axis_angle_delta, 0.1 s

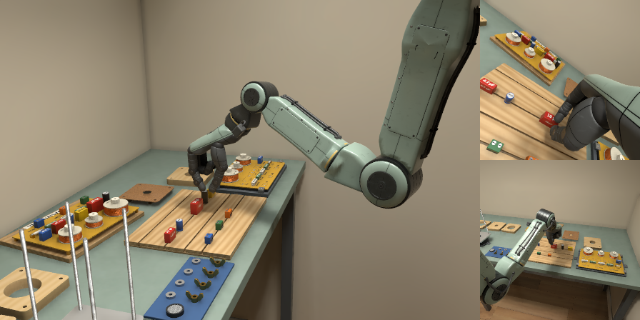R 585 -62 88, 4 0 -100, 100 4 4, 0, tips 20 42 147, 22 68 149, 8 52 89, -13 48 79. Camera 57 906 503, 39 -87 -30, -91 -41 -1

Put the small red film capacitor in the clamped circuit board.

position: 0.3 4.5 0.0; rotation: -0.21 0.36 0.91 0.6; gripper: 0.9; thumb: 0.0 -0.5 0.2; index: -0.1 0.8 0.2; middle: 0.0 0.1 0.0; ring: 0.0 0.0 0.0
